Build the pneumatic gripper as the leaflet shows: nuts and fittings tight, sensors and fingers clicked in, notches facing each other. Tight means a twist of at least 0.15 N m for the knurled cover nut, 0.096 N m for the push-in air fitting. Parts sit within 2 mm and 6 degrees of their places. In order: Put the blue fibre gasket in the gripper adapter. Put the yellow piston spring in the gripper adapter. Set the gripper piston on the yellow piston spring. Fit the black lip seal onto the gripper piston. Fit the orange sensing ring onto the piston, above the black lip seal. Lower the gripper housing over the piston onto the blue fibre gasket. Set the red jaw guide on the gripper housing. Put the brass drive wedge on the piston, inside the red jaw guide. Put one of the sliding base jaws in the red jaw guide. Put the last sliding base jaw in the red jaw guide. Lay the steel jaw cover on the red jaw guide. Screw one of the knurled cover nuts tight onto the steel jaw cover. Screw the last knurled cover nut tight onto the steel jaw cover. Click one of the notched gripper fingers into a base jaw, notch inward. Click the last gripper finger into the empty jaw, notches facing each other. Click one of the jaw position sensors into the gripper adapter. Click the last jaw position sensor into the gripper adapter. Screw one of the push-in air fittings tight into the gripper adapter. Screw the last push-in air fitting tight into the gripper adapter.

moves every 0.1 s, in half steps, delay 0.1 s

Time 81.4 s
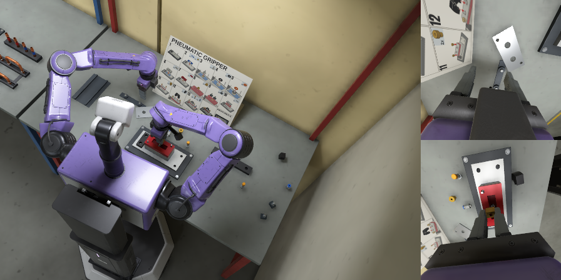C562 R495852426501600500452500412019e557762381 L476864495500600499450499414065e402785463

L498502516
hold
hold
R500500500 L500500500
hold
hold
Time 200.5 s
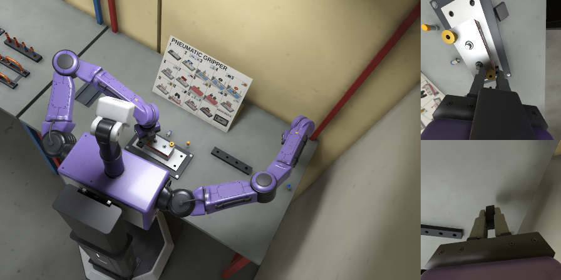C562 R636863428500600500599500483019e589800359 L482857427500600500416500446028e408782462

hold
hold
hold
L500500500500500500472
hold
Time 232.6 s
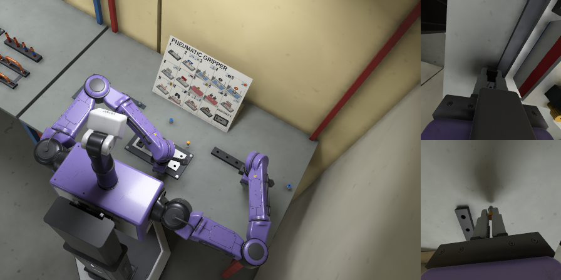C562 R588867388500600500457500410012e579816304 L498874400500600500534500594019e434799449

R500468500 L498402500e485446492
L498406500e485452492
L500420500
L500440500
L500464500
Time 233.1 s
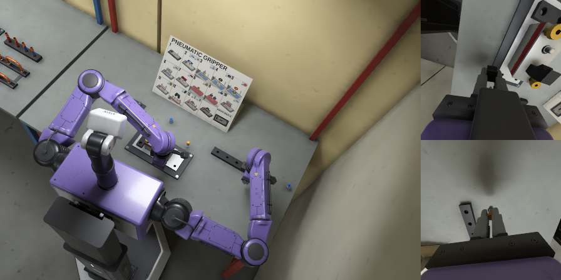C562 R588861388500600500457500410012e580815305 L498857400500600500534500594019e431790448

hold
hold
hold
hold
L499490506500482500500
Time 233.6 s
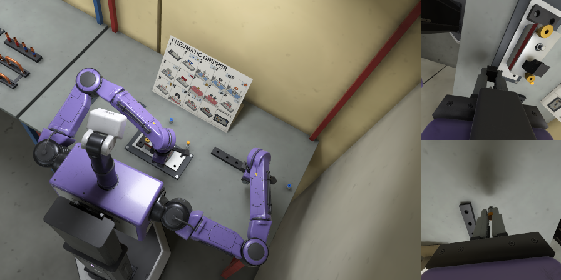C562 R588861388500600500457500410012e580815305 L498853400500600500534500594019e430787448

L496478513500460500500
L493464523500428500500
L490454530500400500500e465434482
L488450534500382500500e460426475
L488452536500372502500e460422469
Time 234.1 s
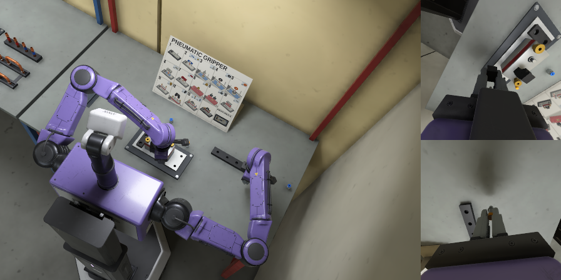C562 R588861388500600500457500410012e580815305 L497848403500600500497500600019e427781446

L488456536500368502500e461422463
L489460538500366502500e463426460
L489466540500364500500e462430458
L487470542500364500500e464436456
L485474544500364500500e466440454
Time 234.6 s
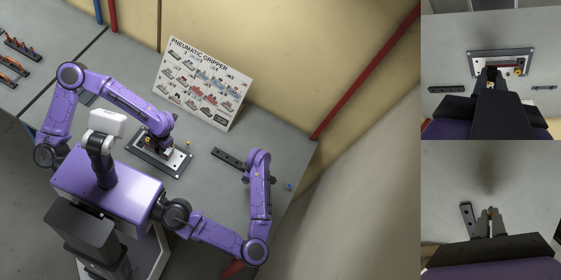C562 R588861388500600500457500410012e580815305 L495840410500600499421500562019e419767440

L486478546500366500500e470444451
L486482548500366502500e475448449
L484484550500366502500e479452448
L483488553500366502500e481456448
L483494555502366500500e485460449
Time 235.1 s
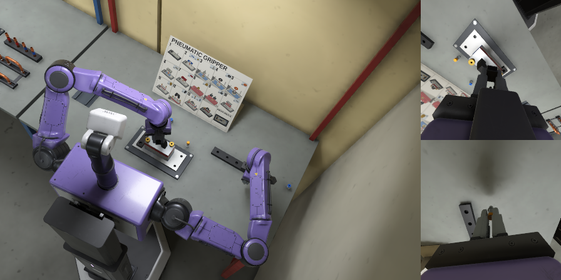C562 R588861388500600500457500410012e580815305 L492836419500600499402500478019e414756431

L483508553502372500500
L486524546502384500500
L490544532500414500500
L494558519500448500500
L497560508500474500500
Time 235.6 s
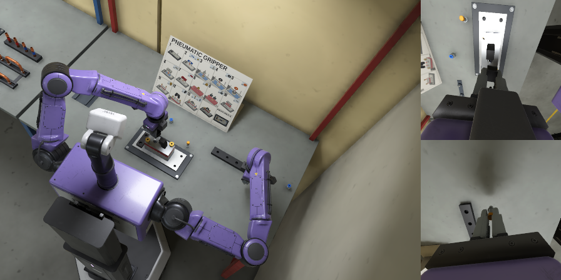C562 R588861388500600500457500410012e580815305 L490840427500600500444500417019e413750422

L498554502
L498538500
hold
hold
hold
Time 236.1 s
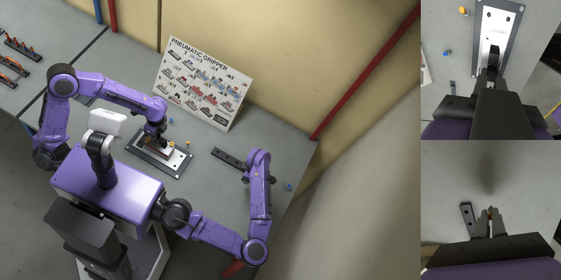C562 R588861388500600500457500410012e580815305 L489848428500600500451500413019e417751423

L500500500
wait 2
L500504500
L500508500
L500514502
L500514502
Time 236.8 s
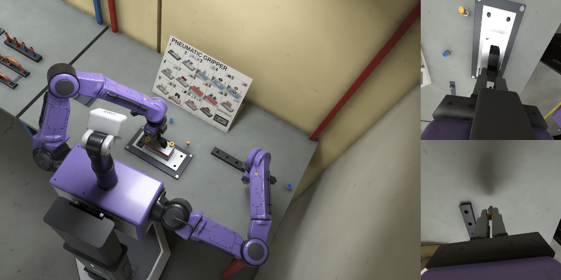C562 R588861388500600500457500410012e580815305 L489849428500600500450500413019e417751423

L500516500
L500514500
L500516500
L498516500
L498516500
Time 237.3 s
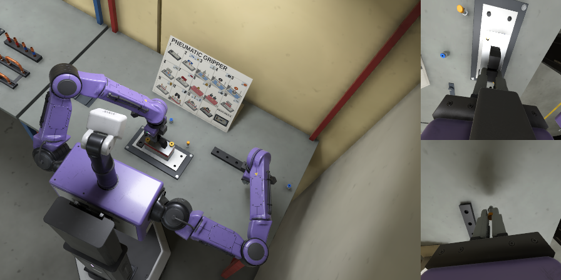C562 R588861388500600500457500410012e580815305 L490852428500600500450500413019e419752423

L500514500
L500514500
L500516500
L500520500
L500500502
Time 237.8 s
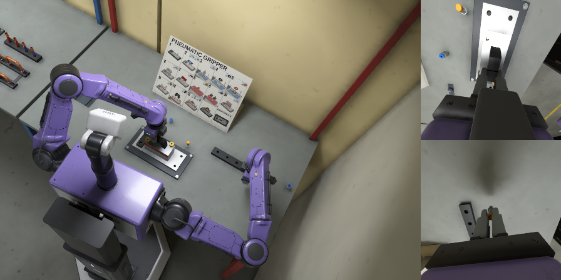C562 R588860388500600500457500410012e580815305 L489854428500600500451500413019e420752424

L500498500
hold
hold
hold
hold
hold
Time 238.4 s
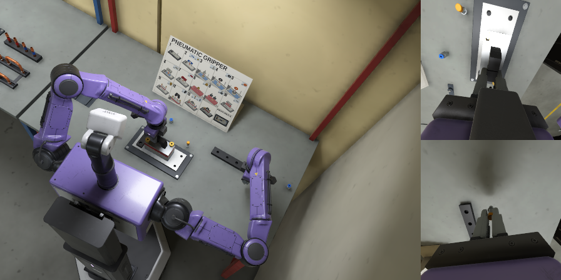C562 R588861388500600500457500410012e580815305 L489854428500600500450500413019e420752424

L500496500
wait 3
R479492509 L500496500500500500510
R456484520
R418468539500498500500
R388458555 L498496500
R363448566 L498478500
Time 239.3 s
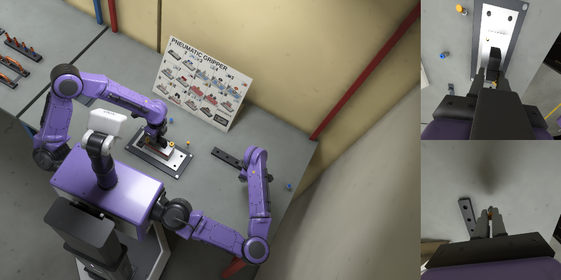C562 R583859390500600500457500410012e581814307 L490853428500600500450500413029e419752424

R350444572500498500500 L496454502
R344442572500496502500 L491428511
R342442573500496502500 L485418526
R340442575500496502500 L471438554
R340442575500496502500e487428647 L458468582
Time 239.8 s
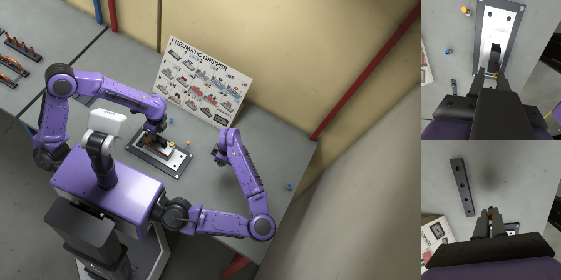C562 R556848404501600500459500409012e585802326 L489845430500600500450500413029e415750422

R338442577 L442502614
R338442577501496504500 L431526636
R337444577 L422542649
R336450575502496502500 L419550654e448548563
R335462578502496502500 L417554656e452554563
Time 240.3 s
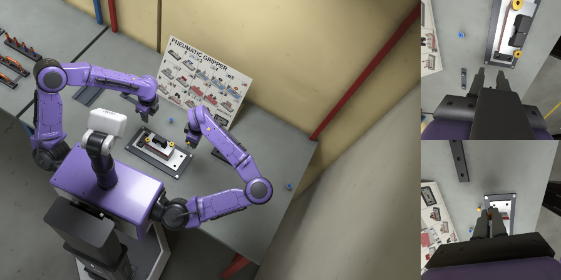C562 R527838418501600499461500408012e580788354 L479843450500600499450499413029e405753429

R333476578 L417556656e458560562
R335488578500496502500 L417558658
R342494575 L417558658
R359500566 L417556658
R378508556 L421554651
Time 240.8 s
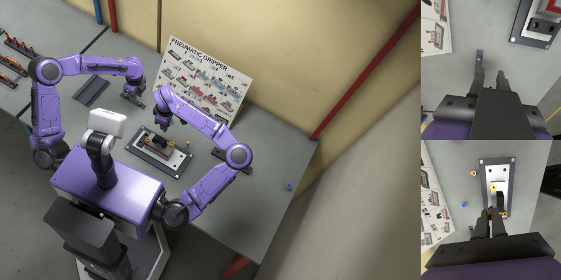C562 R496833433501600499463500407012e561781381 L463853479500600499450499413029e397764441

R411530542502498504500 L427550638
R441552528 L437544621
R468570516 L452534595
R487576508 L466524569
R494578503 L481514541
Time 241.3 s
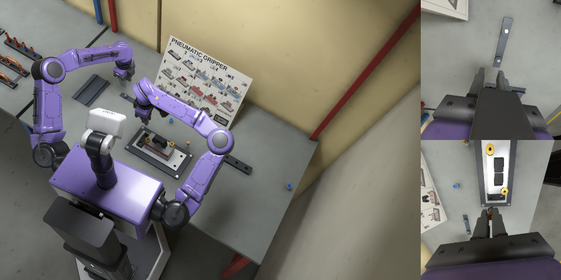C562 R479838440500600500464500407012e548784393 L450863505500600499450499413029e396777449

R498578498500500500500 L491506521
R500578498
R500576498
R500568500
R500558500
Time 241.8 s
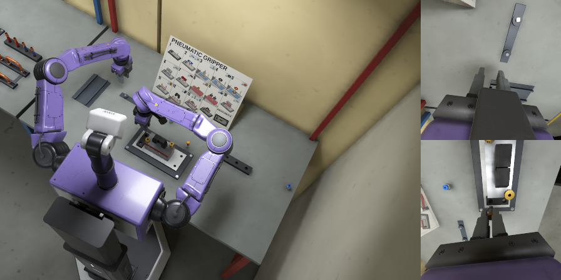C562 R478854441500600500464500407012e549791396 L447864510500600499450500413029e396779451

R500540500
hold
hold
hold
hold
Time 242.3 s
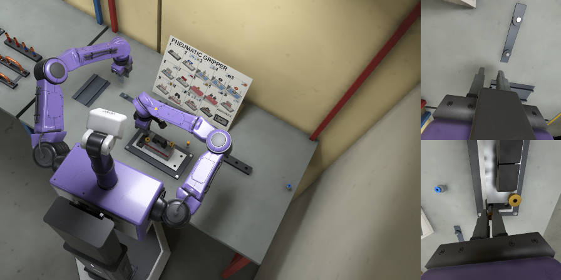C562 R478861441500600500464500407012e549795397 L447864510500600500450500413029e396779451

hold
R502504500
R502508500
R502512500
R500514500
R500514498
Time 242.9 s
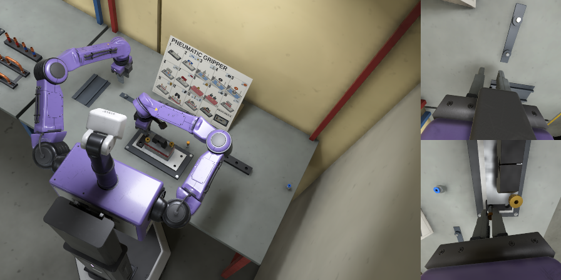C562 R479862441500600500464500407012e549796397 L447864510500600500450500413029e396779451

R500514498
R500514498
R500514500
R500516500
R500516500
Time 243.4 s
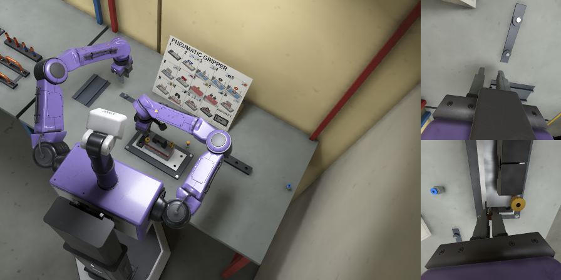C562 R479865441500600500464500407012e549797397 L447864510500600500450500413029e396779451

R500514500
R500514500
R500514500
R500518500
R500522500
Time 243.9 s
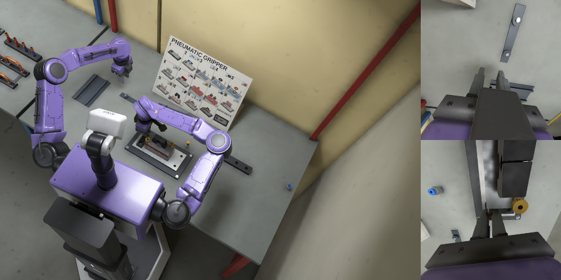C562 R479867441500600500464500407012e549798397 L447864510500600500450500413029e396779451

R500500502500500500500
R500500500
hold
hold
hold
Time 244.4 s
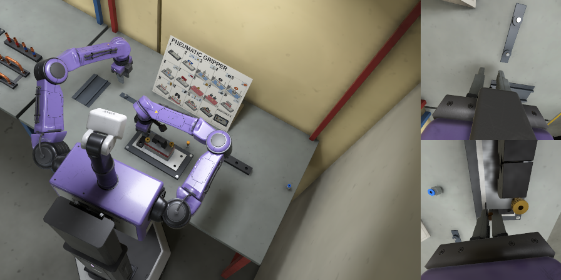C562 R479867441500600501464501407012e549798397 L447864510500600500450500413029e396779451

hold
R500498500
R500496500
hold
hold
R500496500500500500510
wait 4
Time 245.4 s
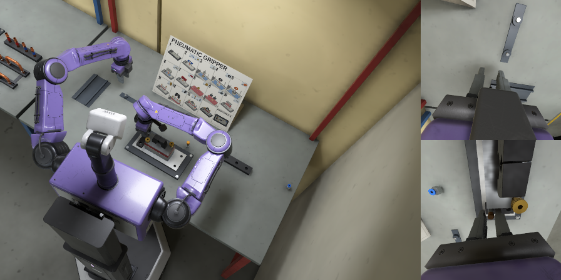C562 R479866441500600500464500407022e549798397 L447864510500600500450500413029e396779451

hold
R500488498
R500466498
R500430500
R500394500
R500374500498500500509
R502374498
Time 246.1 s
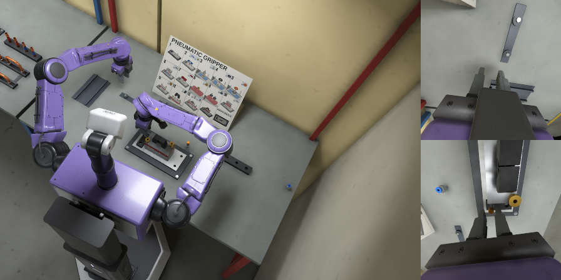C562 R479858441500600501464501407022e550794396 L447865510500600500450500413029e396779451

R514396496
R537426493
R571460491
R609486484
R637508480
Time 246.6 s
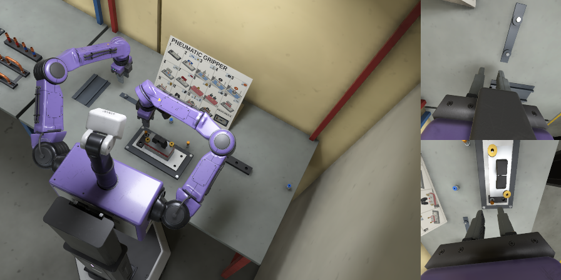C562 R483840440500600500464500407031e552785391 L447865510500600500450500413029e396779451

R649522479
R649542479
R638570478
R622592480
R603600483
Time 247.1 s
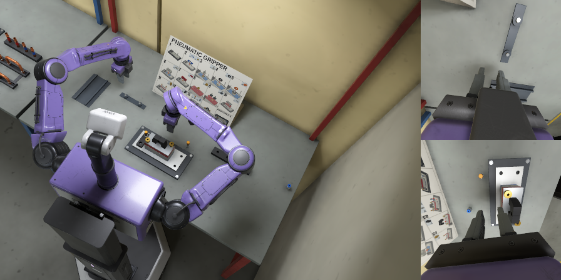C562 R509844437499600500464500407031e568788377 L447864510500600500450500413029e396779451

R581592488
R559574490
R537550493
R520528495
hold
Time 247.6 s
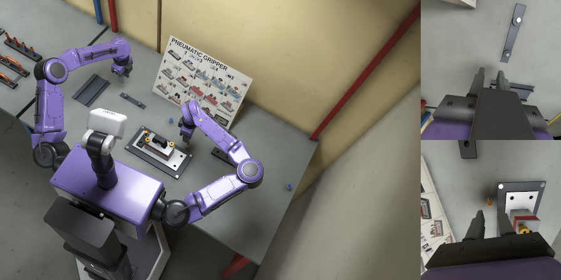C562 R525861434499600500464499407031e576796369 L447864510500600500450500413029e396779451

hold
hold
hold
R500520500
R502538500
R502556500
